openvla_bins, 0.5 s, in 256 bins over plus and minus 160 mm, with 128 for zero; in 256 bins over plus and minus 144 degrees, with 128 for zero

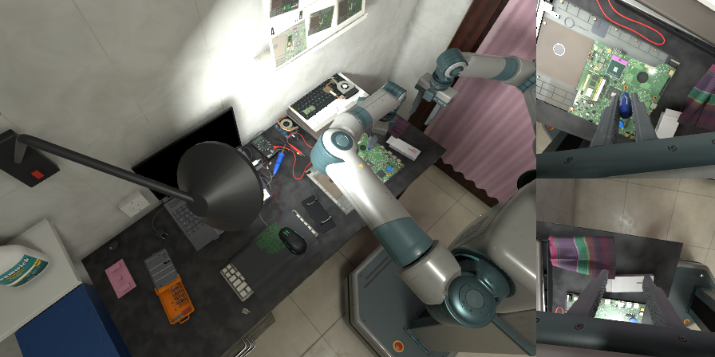R 595 -245 1211, 5 47 88, 64 66 -39, 60. L 400 -140 1202, 5 47 88, 30 -85 44, 19. Base. Camera 1131, -5 -47 -88

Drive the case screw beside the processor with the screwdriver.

128 128 128 128 128 128 120 129 128 130 128 130 133 0 128 128 128
